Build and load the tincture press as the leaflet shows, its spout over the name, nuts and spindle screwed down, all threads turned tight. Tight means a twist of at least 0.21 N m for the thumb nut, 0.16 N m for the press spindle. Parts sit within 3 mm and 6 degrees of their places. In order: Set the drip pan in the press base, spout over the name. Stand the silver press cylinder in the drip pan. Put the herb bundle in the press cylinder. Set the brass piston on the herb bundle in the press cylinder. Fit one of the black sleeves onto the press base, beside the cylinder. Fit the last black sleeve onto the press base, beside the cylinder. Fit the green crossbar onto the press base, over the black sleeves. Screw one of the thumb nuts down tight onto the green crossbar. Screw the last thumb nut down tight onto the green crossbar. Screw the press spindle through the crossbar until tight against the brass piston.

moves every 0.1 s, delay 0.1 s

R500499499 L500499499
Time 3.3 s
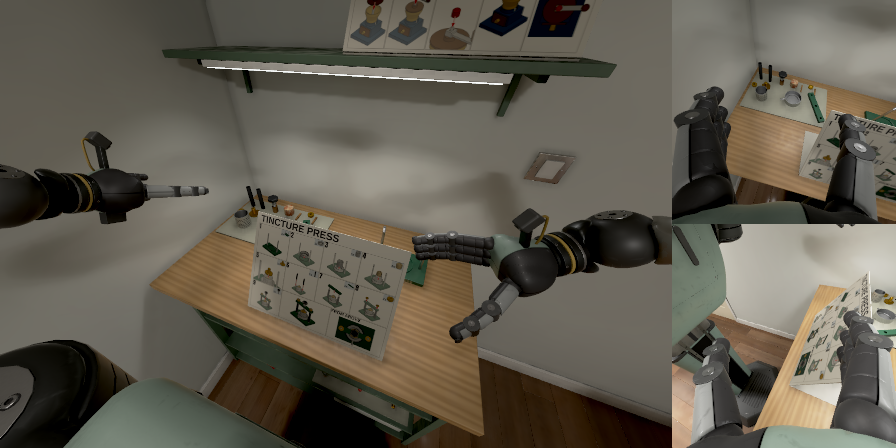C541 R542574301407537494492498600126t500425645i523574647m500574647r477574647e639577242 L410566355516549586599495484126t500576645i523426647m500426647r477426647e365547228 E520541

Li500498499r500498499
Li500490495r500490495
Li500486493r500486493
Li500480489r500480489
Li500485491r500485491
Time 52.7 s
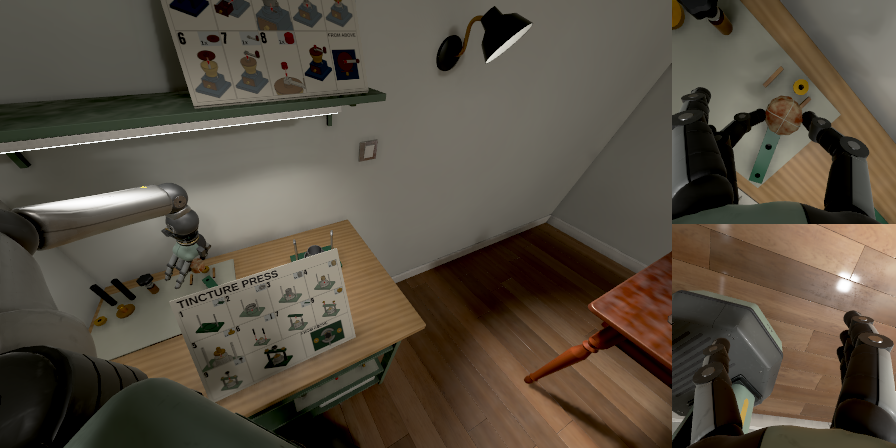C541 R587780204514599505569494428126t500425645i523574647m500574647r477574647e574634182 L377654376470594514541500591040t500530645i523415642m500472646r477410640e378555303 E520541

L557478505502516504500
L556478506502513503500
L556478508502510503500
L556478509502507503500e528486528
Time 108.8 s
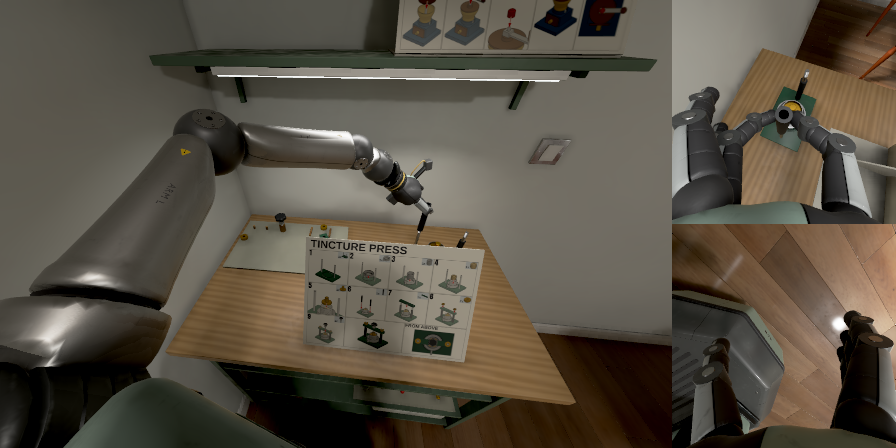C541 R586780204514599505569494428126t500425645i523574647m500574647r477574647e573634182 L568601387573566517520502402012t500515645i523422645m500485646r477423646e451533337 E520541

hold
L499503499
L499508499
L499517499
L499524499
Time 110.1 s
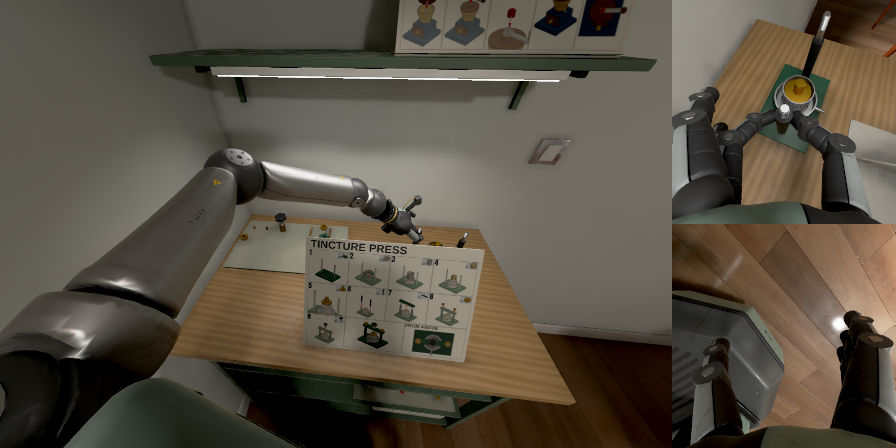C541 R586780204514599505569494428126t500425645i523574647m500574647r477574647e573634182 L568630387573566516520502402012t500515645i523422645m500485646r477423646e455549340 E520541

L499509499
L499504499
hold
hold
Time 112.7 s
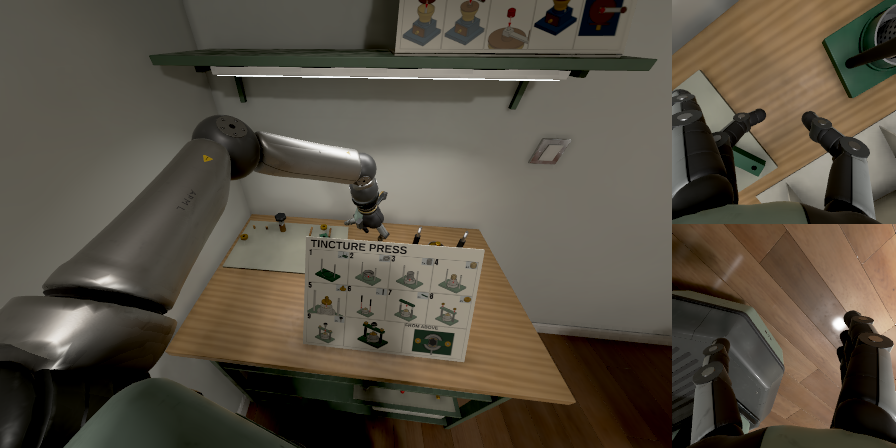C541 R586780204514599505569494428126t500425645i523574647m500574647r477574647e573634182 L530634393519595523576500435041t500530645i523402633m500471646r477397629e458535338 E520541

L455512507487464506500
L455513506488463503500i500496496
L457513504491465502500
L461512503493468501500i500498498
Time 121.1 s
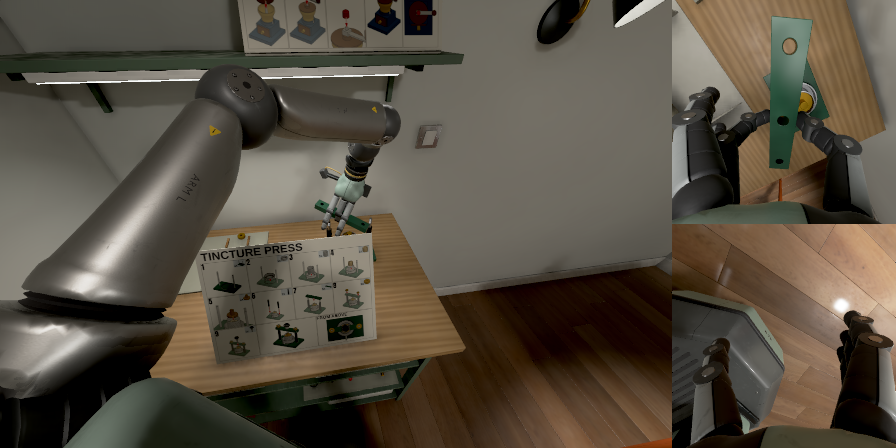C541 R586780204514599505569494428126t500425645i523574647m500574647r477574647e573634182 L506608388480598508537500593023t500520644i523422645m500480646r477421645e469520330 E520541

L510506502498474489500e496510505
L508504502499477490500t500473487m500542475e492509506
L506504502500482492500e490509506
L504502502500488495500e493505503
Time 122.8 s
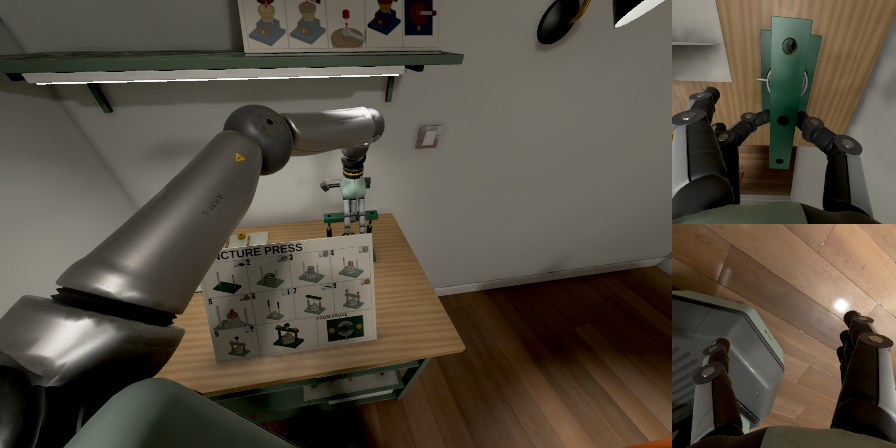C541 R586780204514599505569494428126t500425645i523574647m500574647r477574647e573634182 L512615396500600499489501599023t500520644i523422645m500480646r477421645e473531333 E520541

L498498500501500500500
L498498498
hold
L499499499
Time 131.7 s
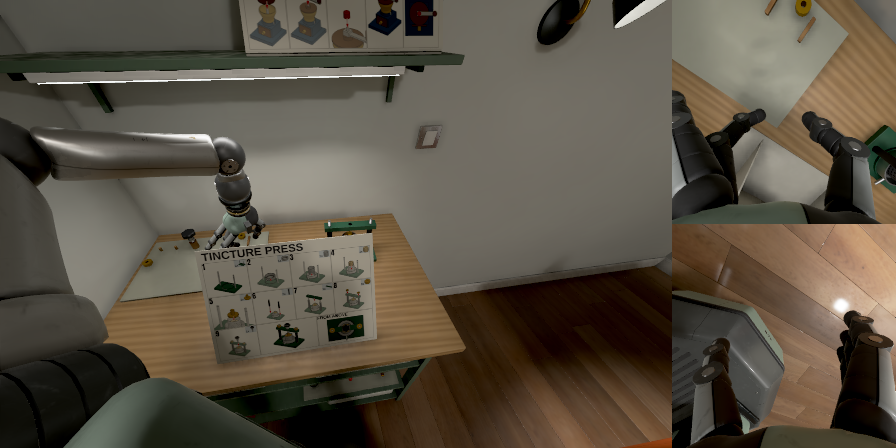C541 R586780204514599505569494428126t500425645i523574647m500574647r477574647e574634182 L430624375481596520575501566042t500531645i523397629m500471646r477398629e393528315 E520541

hold
hold
L501498499
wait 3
B499502495
B497506482
B495513464
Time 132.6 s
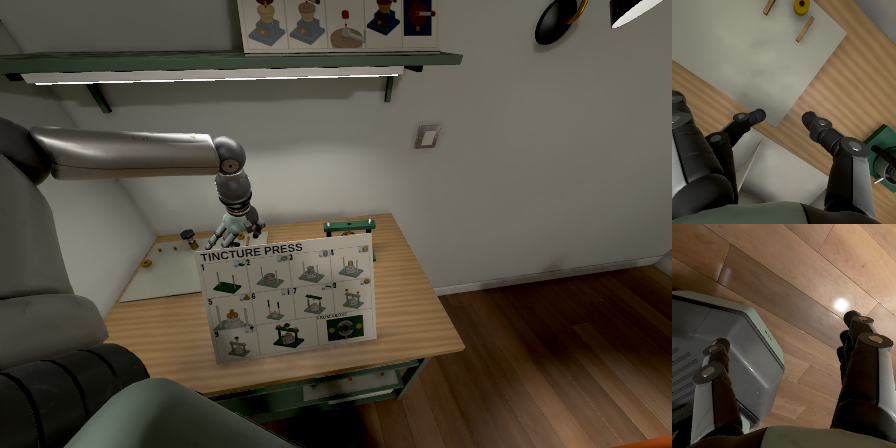C541 R586780204514599505569494428126t500425645i523574647m500574647r477574647e574634183 L430623375481596520575501566042t500531645i523397629m500471646r477398629e393528314 E520541

B493518449
B492521442
B493521443
B494518450
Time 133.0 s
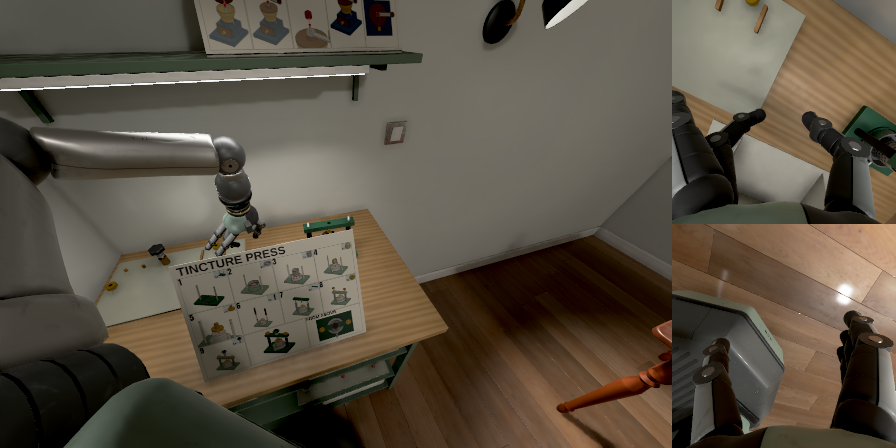C541 R586780204514599505570494428126t500425645i523574647m500574647r477574647e574634182 L430623375481596520575501566042t500531645i523397629m500471646r477398629e393528315 E520541

B495512465
B497505483
hold
hold
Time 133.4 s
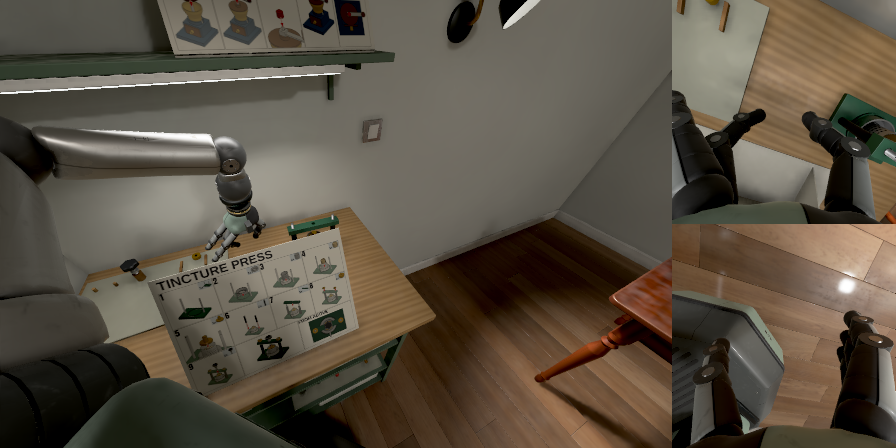C541 R587779204514599505569493428126t500425645i523574647m500574647r477574647e574634182 L430624375481596520575501566042t500531645i523397629m500471646r477398629e394528315 E520541

hold
hold
hold
hold
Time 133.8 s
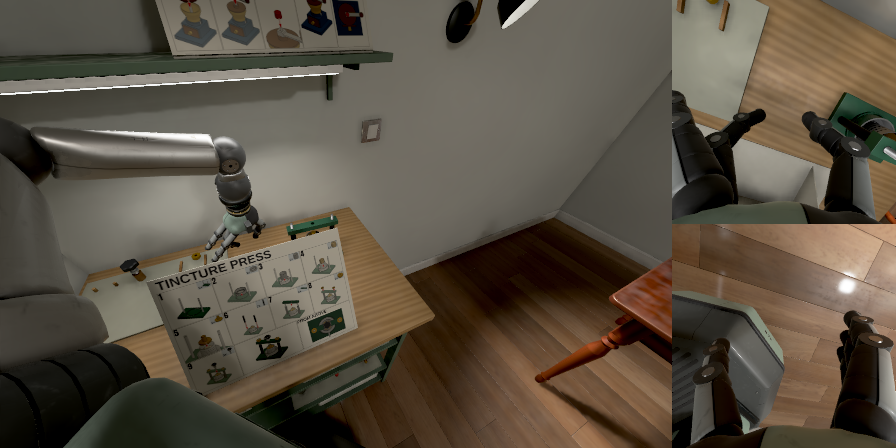C541 R586780204514599505569494428126t500425645i523574647m500574647r477574647e574634182 L430623375481596520575501566042t500531645i523397629m500471646r477398629e393528315 E520541

hold
hold
E505500
E527500
E559500
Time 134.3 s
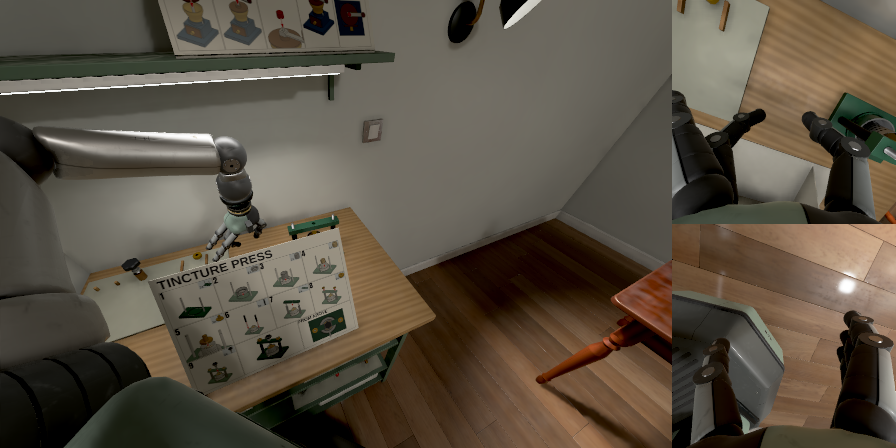C541 R586780203514599505569494428126t500425645i523574647m500574647r477574647e573634181 L432623376482596520576501565042t500531645i523397629m500471646r477398629e394528316 E521541

E590500
E609500
E609500
E591500
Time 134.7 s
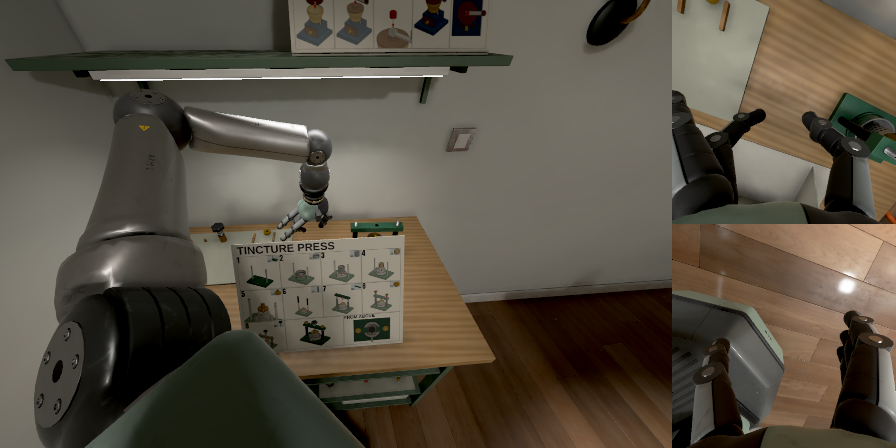C541 R570780174515599499537494407126t500425645i523574647m500574647r477574647e551634158 L491623391490596525595501533042t500531645i523397629m500471646r477398629e434528350 E543541

E557500
hold
hold
hold
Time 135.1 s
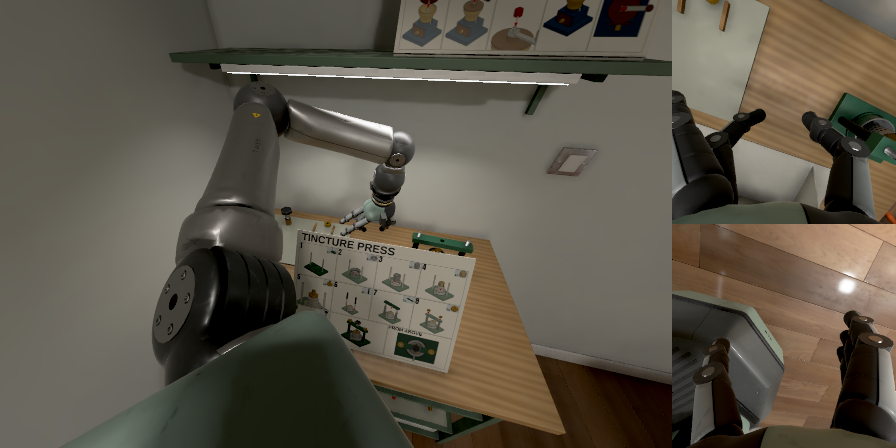C541 R554780159514599495513494401126t500425645i523574647m500574647r477574647e531634149 L532623389497596527600501508042t500531645i523397629m500471646r477398629e467528363 E557541

hold
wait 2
L497500502500498500500
L494502506499496500500
L489506512497492499500e494512503
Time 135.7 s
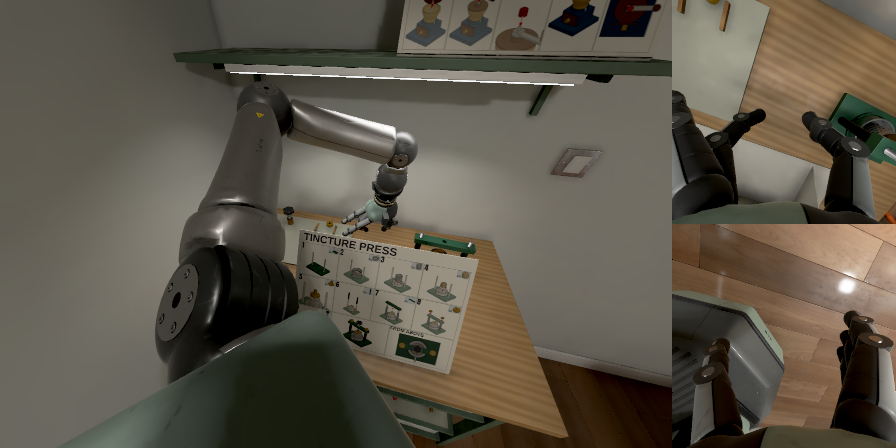C541 R554780158514599495512494401126t500425645i523574647m500574647r477574647e531634149 L532623389497596527600501508042t500531645i523397629m500471646r477398629e467528364 E558541

L484509518496488499500e491517504
L478513526495482499500e492515503
L473516532494476498500e493512502
L468518537493470497500
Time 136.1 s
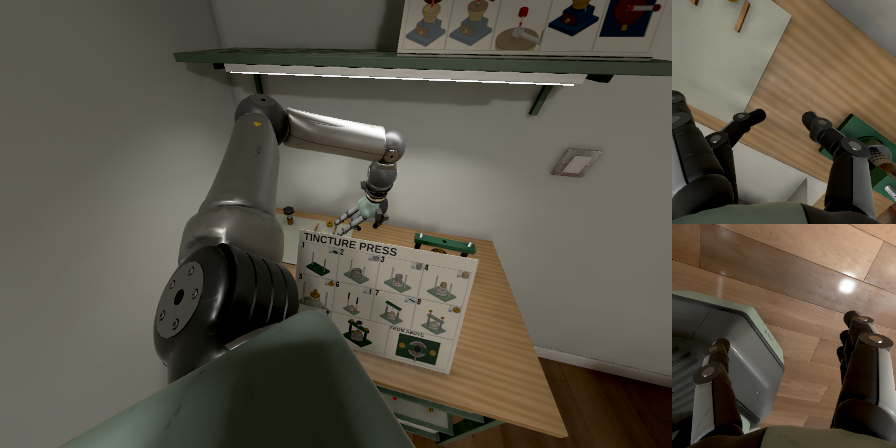C541 R554779158514599495512494401126t500425645i523574647m500574647r477574647e531634148 L526628397494598520596501527042t500531645i523397629m500471646r477398629e464534365 E558541

L466518540494465496500
L463519541495460495500e496521503
L462518540496458494500
L463516536497459495500
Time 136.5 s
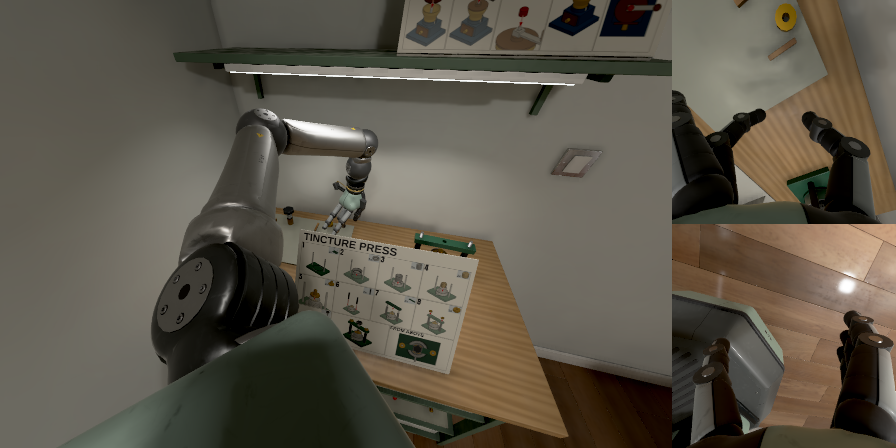C541 R554779158514599495512494401126t500425645i523574647m500574647r477574647e531634148 L511636414493600506570501571042t500531645i523397629m500471646r477398629e462541366 E558541

L468513532499463496500
L473510526500469496500
L479507519500476497500
L485504512500484498500
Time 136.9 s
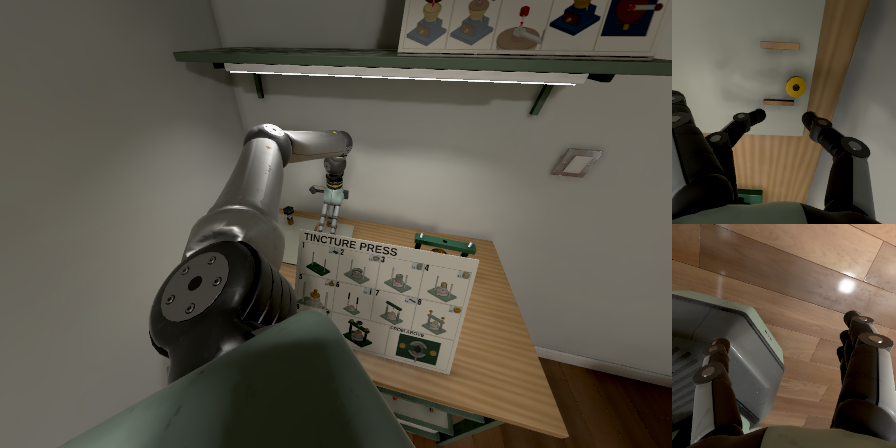C541 R554779158514599495512493401126t500425645i523574647m500574647r477574647e531634148 L498643427497600500526500597042t500531645i523397629m500471646r477398629e464548367 E558541

L492502507501491499500
L497500502501496500500
L499499500
hold
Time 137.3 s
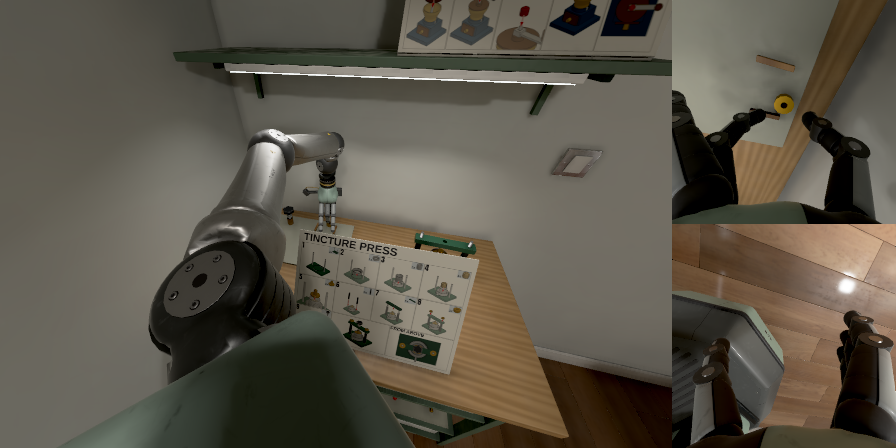C541 R554779158514599495512493401126t500425645i523574647m500574647r477574647e531634148 L492645433500600500504500600042t500531645i523397629m500471646r477398629e465550367 E558541

L500499498500500500500
hold
L499501498500499500500
L500504499500497500500
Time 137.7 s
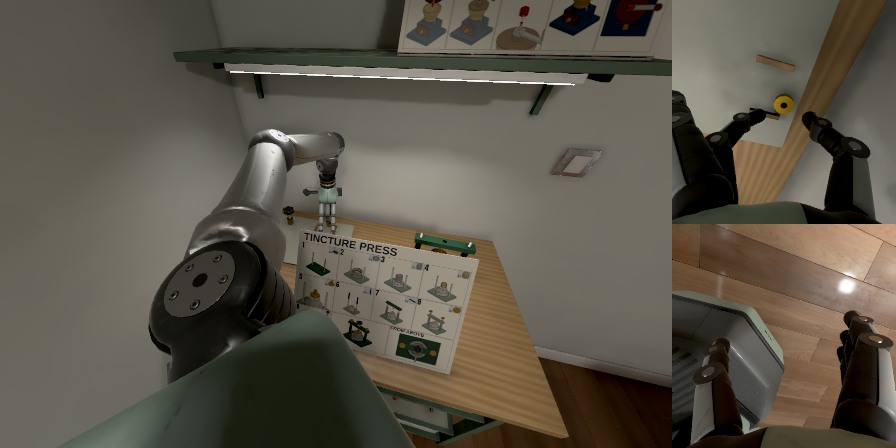C541 R554779158514599495512493401126t500425645i523574647m500574647r477574647e531634148 L492645433500600500503500600042t500531645i523397629m500471646r477398629e466550367 E558541

L501509499500494500500
L502512499500492500500
L501514499500491500500
L501514498500492500500
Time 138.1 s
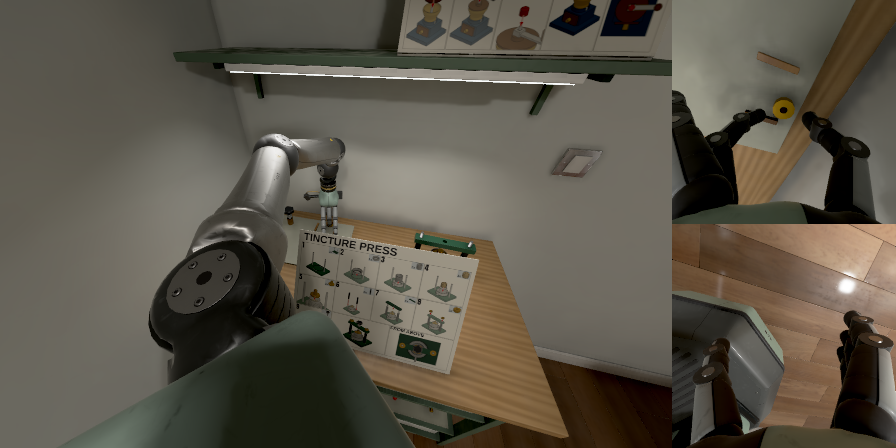C541 R554779158514599495512493401126t500425645i523574647m500574647r477574647e531634148 L493650433500600500493500600042t500531645i523397629m500471646r477398629e467552367 E558541

L501510498500494500500
L500505499500496500500
hold
hold
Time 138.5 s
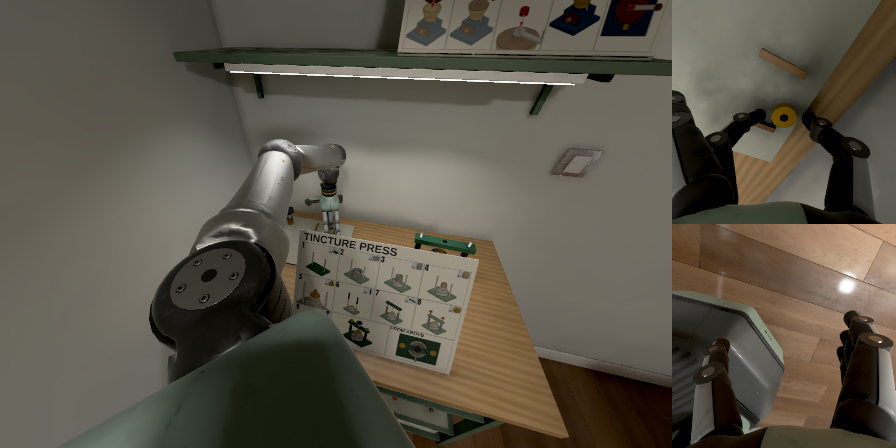C541 R554779158514599495512493401126t500425645i523574647m500574647r477574647e531634148 L493655433500600499485501599042t500531645i523397629m500471646r477398629e469555367 E558541

L500499498
hold
Lt500499500m500501500
L499499499t500495500m500504500
hold
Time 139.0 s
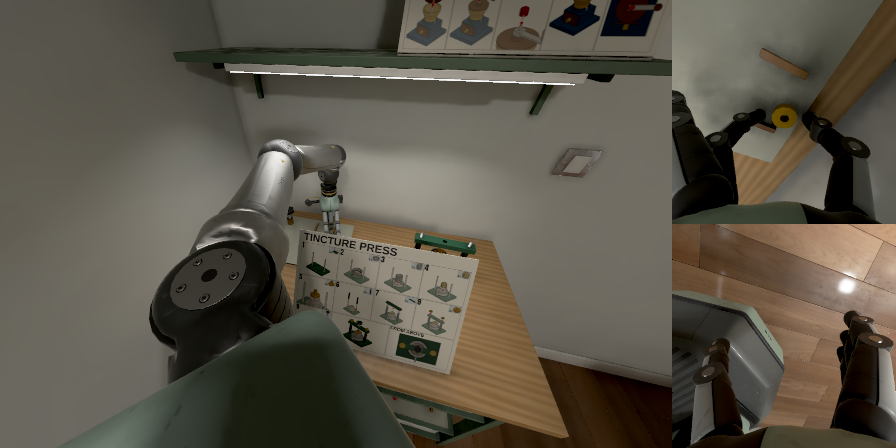C541 R554779158514599495512493401126t500425645i523574647m500574647r477574647e531634148 L493655433500600499485501599041t500531645i523397629m500471646r477398629e469555367 E558541

Lt500495500m500504500
L500499499t500495500m500504500
Lt500496500m500504500
Lt500496500m500504500
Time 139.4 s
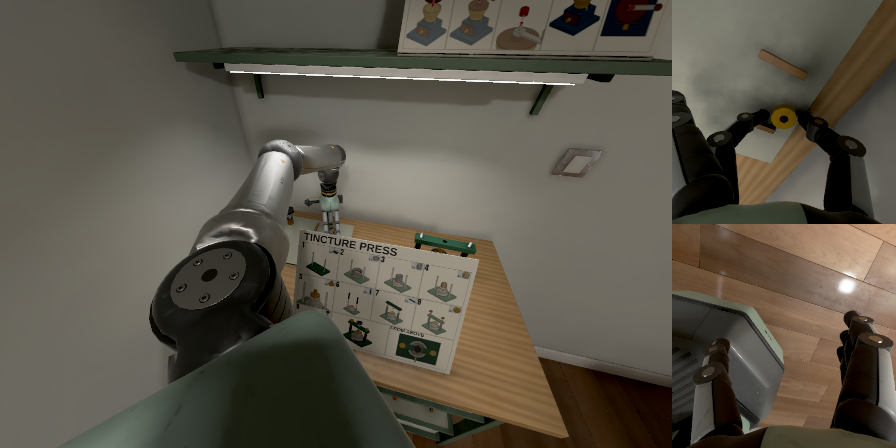C541 R554779158514599495512494401126t500425645i523574647m500574647r477574647e531634148 L493655433500600499485501599033t500526645i523397629m500475646r477398629e469555367 E558541

Lt500496500m500504500
Lt500501500m500499500
Lt500496499i500502501m500507498r500501501
Lt500491497i500506505m500514495r500506505
L500497498t500487495i500506505m500519493
L500494498501499500500i500506505r500506505
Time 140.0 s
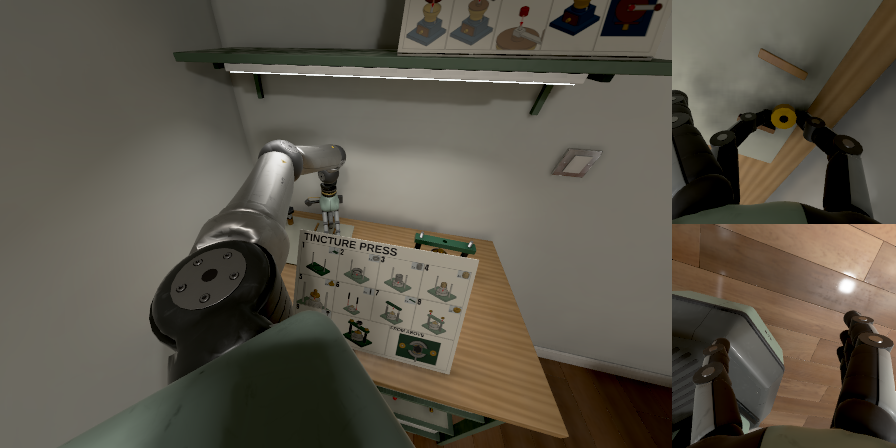C541 R554779158514599495512494401126t500425645i523574647m500574647r477574647e531634148 L493655433500600499485501599025t500522645i523399630m500479646r477398630e469555368 E558541

L502490497501498499500t500487496i500506505m500518494r500506505
L506487496500496499500t500488496i500507505r500507505
L513486493500492498500i500507504r500507505
L521485491501487497500i500507504
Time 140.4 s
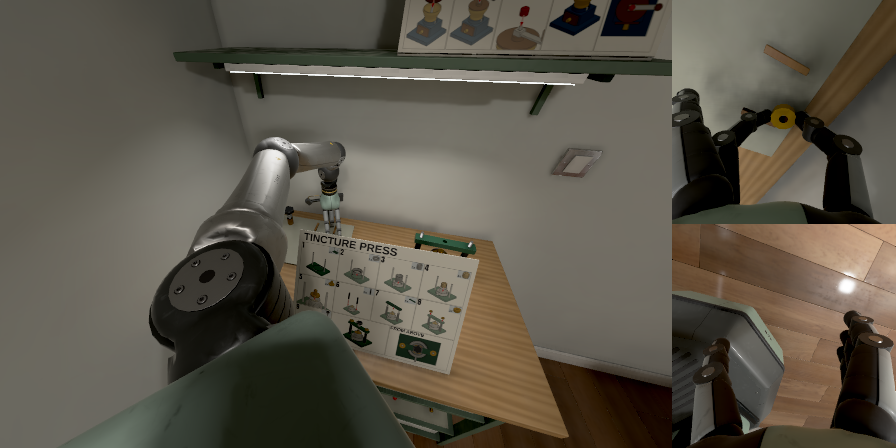C541 R554779158514599495512494401126t500425645i523574647m500574647r477574647e531634148 L494652432501600500482500598023t500521644i523407637m500480646r477407637e467554367 E558541

L529486486501481496500i500507504r500505503
L538487483502476494500i500507504
L546489480503471494500i500507504m500519493r500503502
L551491478504468493500i500506503r500504502
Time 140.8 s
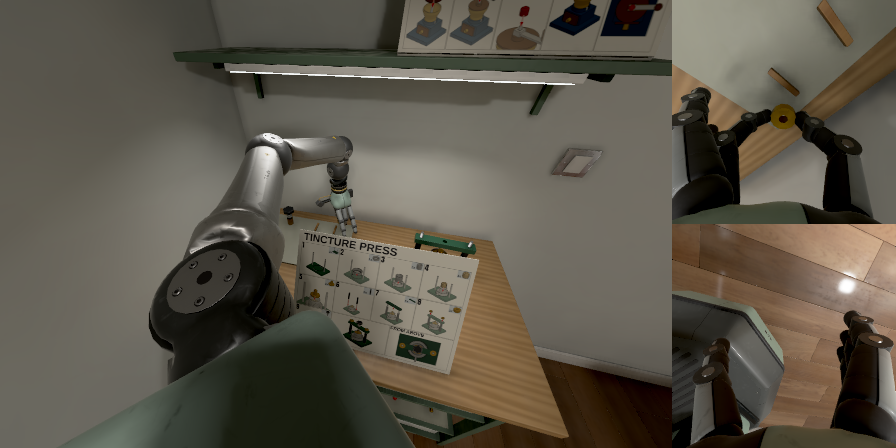C541 R554779158514599495512493401126t500425645i523574647m500574647r477574647e531634148 L507646427506600503456500590023t500521644i523416642m500480646r477413641e463552367 E558541

L554491477505466493500
L553489477505466494500
L552485477505467495500r500502501
L551481477506468496500
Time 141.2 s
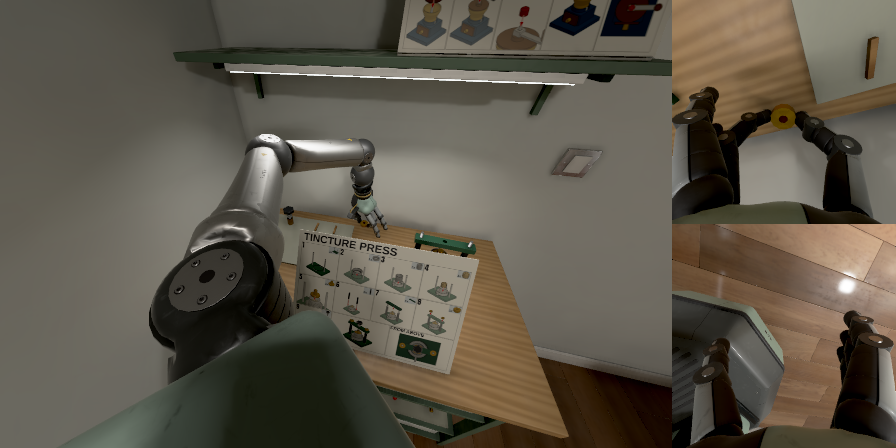C541 R554779158514599495512493401126t500425645i523574647m500574647r477574647e531634148 L528643420511598514422500563023t500521644i523421645m500480646r477417643e465552367 E558541

L549476477506469498500i500501500r500502501e544491500
L547471478505470499500e552486497
Re500500501 L546467479505471499500e557476491
L544466479504472499500e563467484
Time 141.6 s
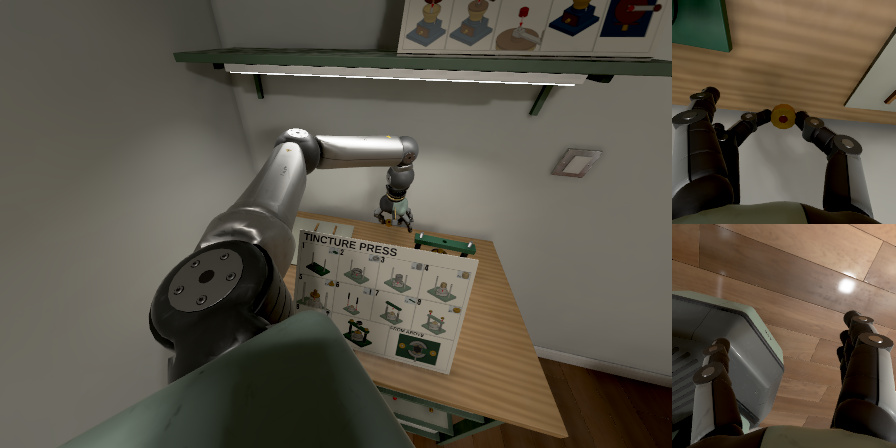C541 R554780158514599495512493401126t500425645i523574647m500574647r477574647e531635149 L552633410504596528401500514023t500521644i523423645m500480646r477419644e482549367 E558541

L543466477503471500500e568466475
L541469475501470500500e571472467
L540475471498468499500e569481460
L538481467495467498500e565489454
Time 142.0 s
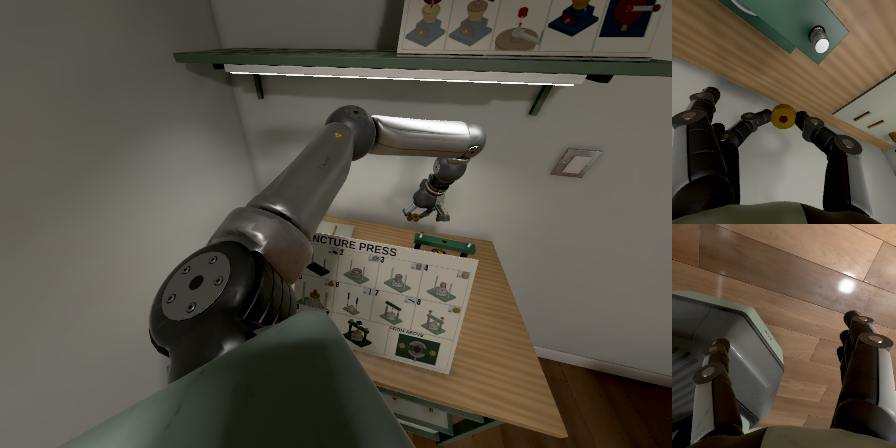C541 R554780158514599495512494401126t500425645i523574647m500574647r477574647e531634149 L571619401491595531404500471023t500521644i523423645m500480646r477419644e510535357 E558541

L538486463492466495500e557498454
L535491461491466492500e541504463
L531496461491467490500e523503477
L526498464492470489500e506498493
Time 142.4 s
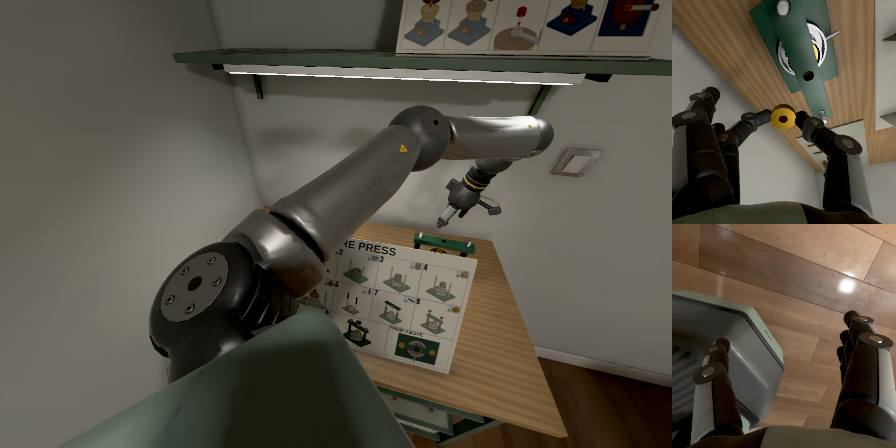C541 R553780158514599495512494401126t500425645i523574647m500574647r477574647e530634149 L588613386486598514432501427023t500521644i523423645m500480646r477419644e534533340 E558541

L520499470494475490500e496497504
L514499477496481492500e492499508
L509499485497487494500e494501507
L506499490498492496500e497501504
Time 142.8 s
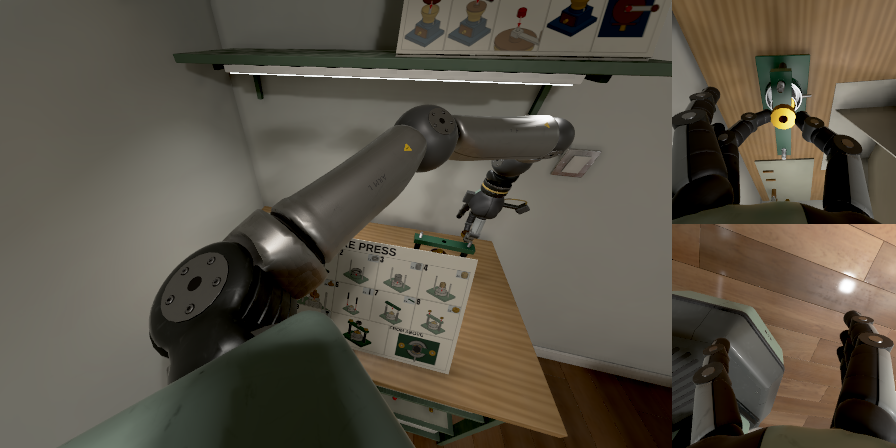C541 R554780158514599495512494401126t500425645i523574647m500574647r477574647e530634149 L598613373496600503462501408023t500521644i523423645m500480646r477419644e534532340 E558541

hold
hold
hold
L498499499
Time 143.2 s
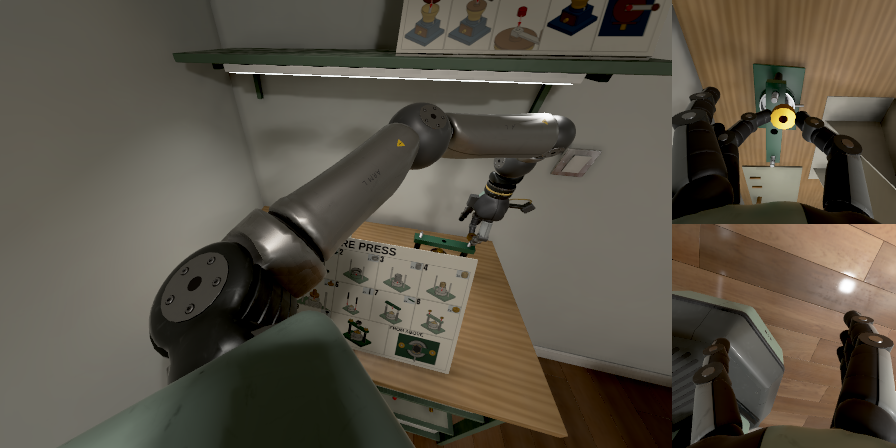C541 R554780158514599495512494401126t500425645i523574647m500574647r477574647e530634148 L600613370500600501471500404023t500521644i523423645m500480646r477419644e532531341 E558541

hold
L500500500
L501501502
L502502502500499499500
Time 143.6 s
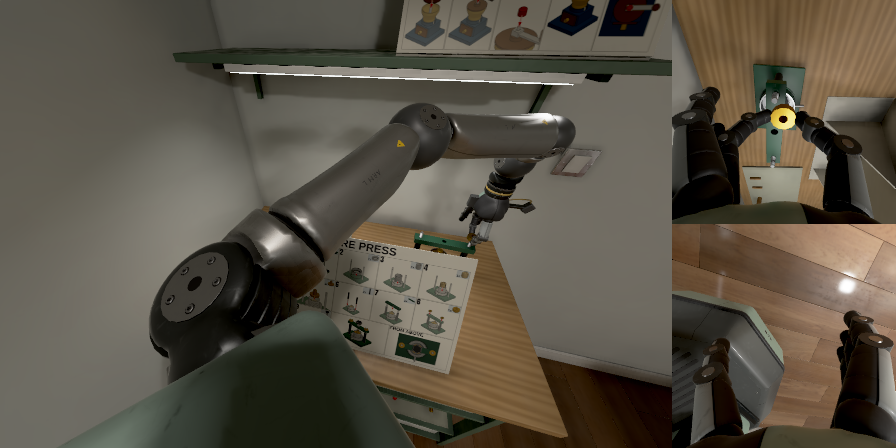C541 R554780158514599495512494401126t500425645i523574647m500574647r477574647e530634148 L601613370500600500471501404023t500521644i523423645m500480646r477419644e532531341 E558541

L502502502
L502501503501500499500
L502501503
L502502502501500499500
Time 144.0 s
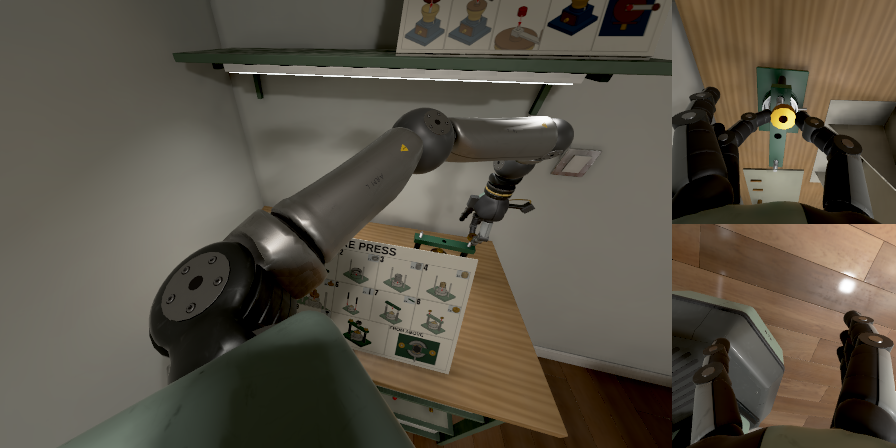C541 R554780158514599495512494401126t500425645i523574647m500574647r477574647e530634148 L602614371501600501472501404023t500521644i523423645m500480646r477419644e534533340 E558541

L502502501
L500503501500500499500
L499505500
L498505499
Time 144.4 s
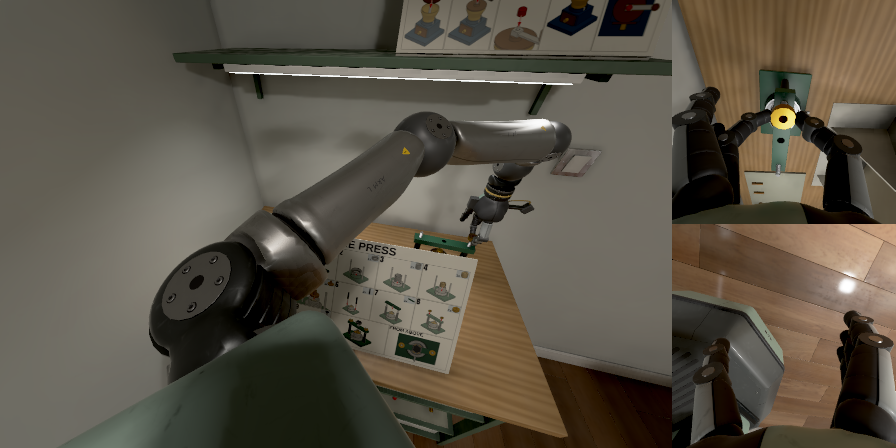C541 R554780158514599495512494401126t500425645i523574647m500574647r477574647e530634149 L603616372502600502472502404023t500521644i523423645m500480646r477419644e534534340 E558541

L499504499
L499504500
L499505499
L498505499
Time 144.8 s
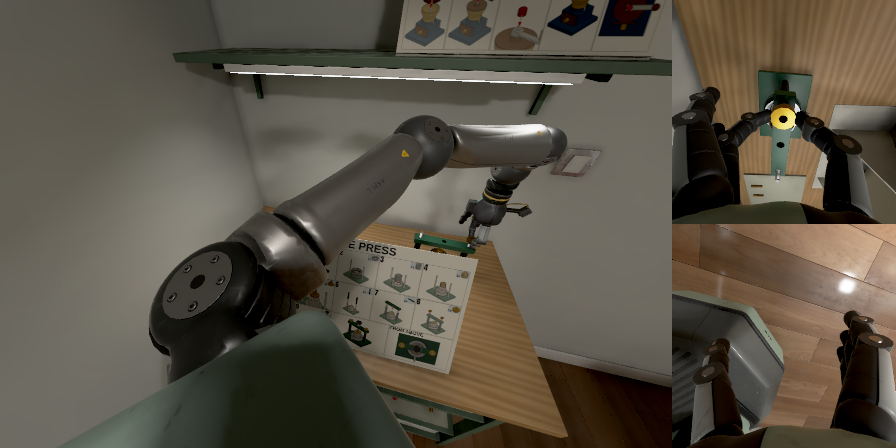C541 R554780158514599495512494401126t500425645i523574647m500574647r477574647e530634148 L603618372502600501472502404023t500521644i523423645m500480646r477419644e534536340 E558541

L498505500
L498504500
L499503499
hold
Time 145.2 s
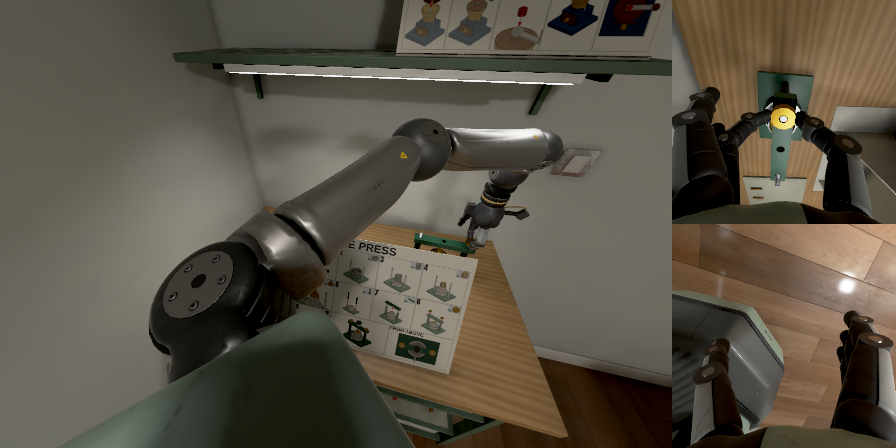C541 R554780158514599495512494401126t500425645i523574647m500574647r477574647e530634148 L603621372502600502472502404023t500521644i523423645m500480646r477419644e534537341 E558541

hold
L499500499500510500500
L499500499500522500500
L499500499500537500500
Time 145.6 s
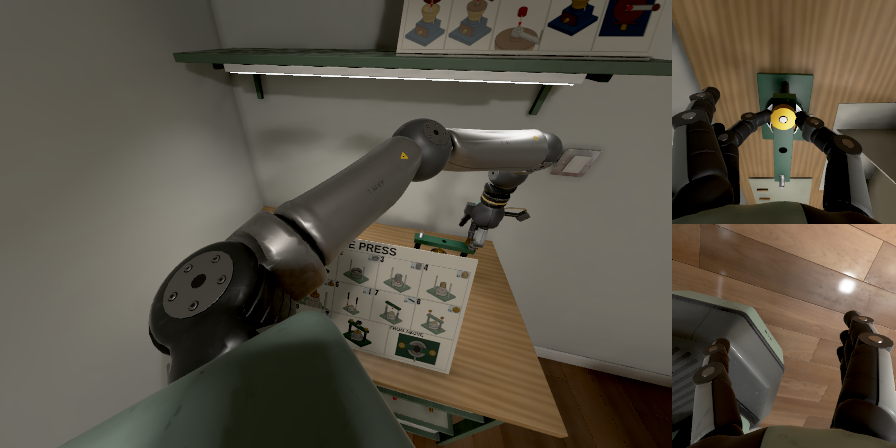C541 R554780158514599495512494401126t500425645i523574647m500574647r477574647e530634149 L603621372503600501462502408023t500521644i523423645m500480646r477419644e534537341 E558541

L499500499500550500500e498490498
L499500499500556500500
L499500499500557500500
L499500499500556499500
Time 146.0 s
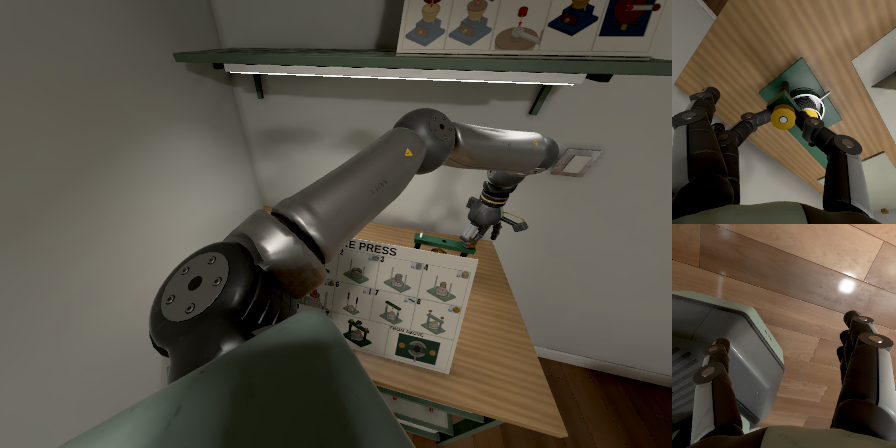C541 R554780158514599495512494401126t500425645i523574647m500574647r477574647e530634148 L603621372503600499414502449023t500521644i523423645m500480646r477419644e534533340 E558541

L499500499500555499500e503500497
L499500499501554500500e507506495
L499500499501554500500e508507494
L499500499500554500500e508508494
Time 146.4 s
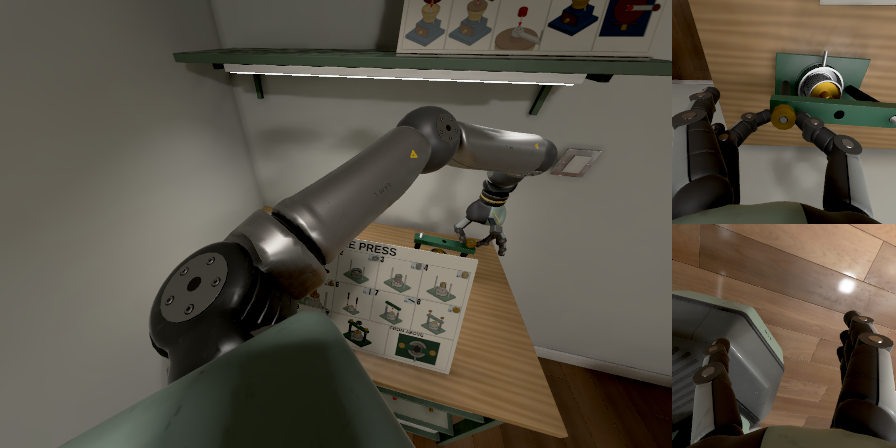C541 R554780158514599495512494401126t500425645i523574647m500574647r477574647e530634148 L603621372501600498408502540023t500521644i523423645m500480646r477419644e535532338 E558541

L499500499500554500500e508508494
L499500499500555500500e508506493
L499500499500556500500e507504493
L499500499501557500500e507507494
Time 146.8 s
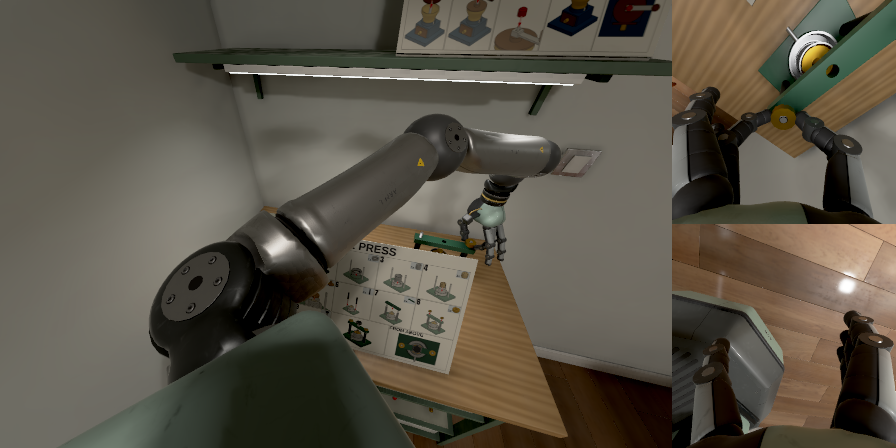C541 R554780158514599495512494401126t500425645i523574647m500574647r477574647e530634149 L603621373499600497457503590023t500521644i523423645m500480646r477419644e538534336 E558541

L499500499501557500500e506507495
L499500499500558500500e505504495
L499500499500557500500e503502497
L499500499500557500500e502501498
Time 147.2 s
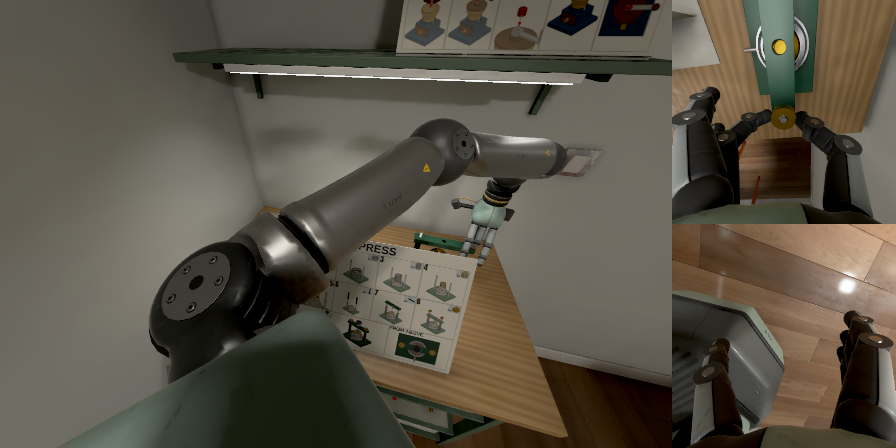C541 R554779159514599495512494401126t500425645i523574647m500574647r477574647e530634148 L603621373497600498541503591023t500521644i523423645m500480646r477419644e540535334 E558541

L498500499500556500500e500500500
L498500499501557500500e499501502
L498500499501557499500e498500503
L498500499500557500500e496499504
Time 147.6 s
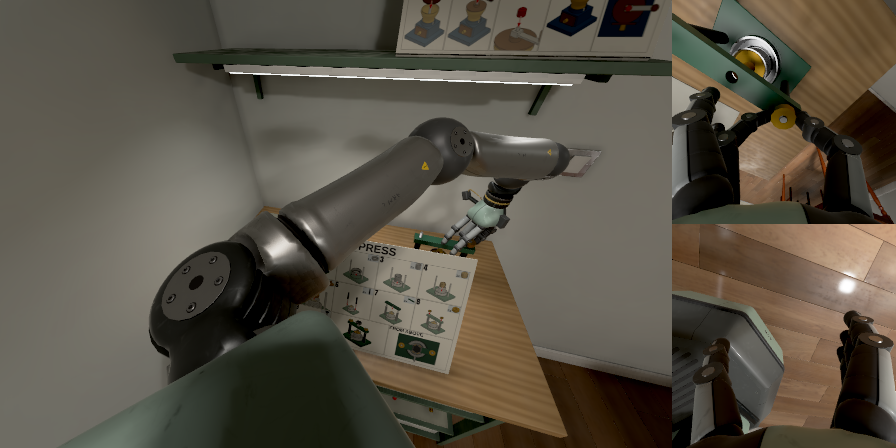C541 R554780158514599495512494401126t500425645i523574647m500574647r477574647e530634149 L603622373497600502598503517023t500521644i523423645m500480646r477419644e539535335 E558541

L498500499500557500500e497501504
L499500499500557500500e495499505
L498500499500557500500e495498505
L499500499500557500500
